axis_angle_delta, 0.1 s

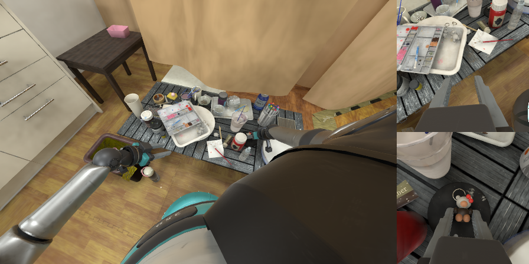R 299 -513 34, 40 -12 -91, -31 -95 -1, 31. L 359 -13 223, 22 -66 -72, -96 -27 -5, 38. Head -27 57. Camera 72 -31 749, 48 -24 -84, -45 -89 0

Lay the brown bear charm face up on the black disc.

right position: -0.1 -0.1 -0.3; rotation: -0.01 0.00 -1.00 4.4; gripper: 2.3
left position: 0.0 0.0 0.0
